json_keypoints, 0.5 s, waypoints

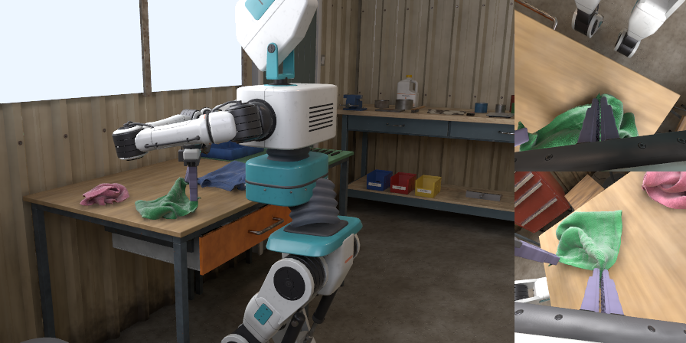R 464 -35 877, -9 56 -82, 77 -48 -42, 5. L 353 74 856, 0 0 -100, -56 83 0, 3. Base. Camera -670 1351 1303, 51 -83 -22, -85 -52 0
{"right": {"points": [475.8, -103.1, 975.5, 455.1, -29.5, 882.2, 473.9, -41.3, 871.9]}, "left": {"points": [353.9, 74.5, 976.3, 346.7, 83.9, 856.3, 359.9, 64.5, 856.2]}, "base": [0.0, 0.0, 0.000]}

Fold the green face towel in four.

{"right": {"points": [450.1, -96.2, 1014.0, 437.3, -32.4, 912.7, 452.7, -43.2, 905.9]}, "left": {"points": [350.5, 101.6, 1013.3, 346.8, 111.3, 893.3, 352.7, 92.2, 893.3]}}
